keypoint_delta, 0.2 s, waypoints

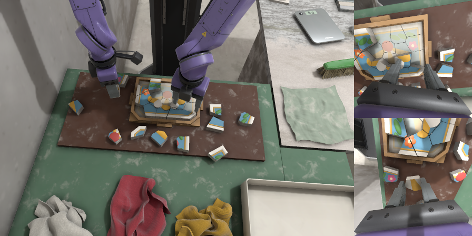R -169 627 441, 0 100 0, 23 0 -97, 41. L 62 637 398, 0 100 1, 93 1 -36, 60. Camera 704, 4 88 47, 100 -5 0

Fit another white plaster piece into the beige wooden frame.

R575499491480500480519500521 L544502472498499494504499507
